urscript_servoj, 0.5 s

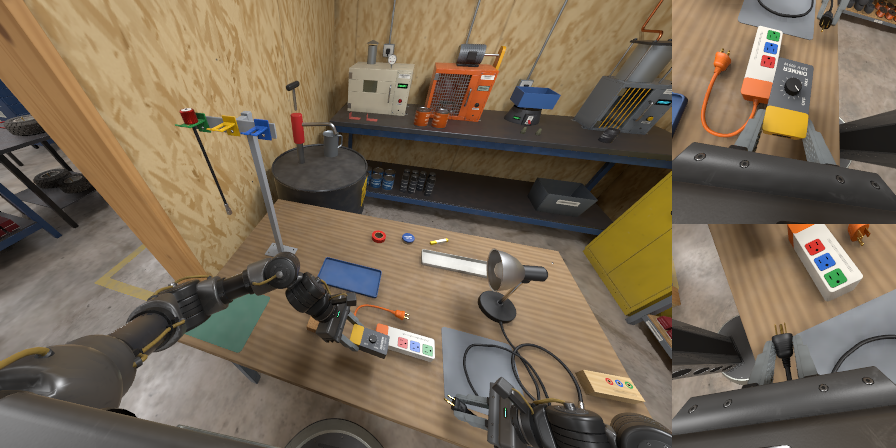R joints -14 64 -27 128 -40 -18 -143, 273 -268 52, 21 57 -79, 94 -35 0, 25. L joints 41 24 -63 105 -66 -16 -134, 382 -5 84, -12 -65 -75, -99 17 0, 49. Torso joints 831. Base. Camera 132 13 733, 73 11 -68, 16 -99 0
servoj([-0.2469, 1.1199, -0.4710, 2.2311, -0.7019, -0.3094, -2.5032]) # right
rq_move(196) # right
servoj([0.7228, 0.4238, -1.1019, 1.8380, -1.1559, -0.2874, -2.3323]) # left
rq_move(140) # left
set_torso([0.831])
set_base([0.000, 0.000, 0.0000])

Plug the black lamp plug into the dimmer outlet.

servoj([-0.1702, 1.1063, -0.4975, 2.2260, -0.7838, -0.2864, -2.5058]) # right
rq_move(253) # right
servoj([0.6739, 0.2118, -1.2093, 1.7466, -1.0902, -0.4282, -2.3582]) # left
rq_move(163) # left
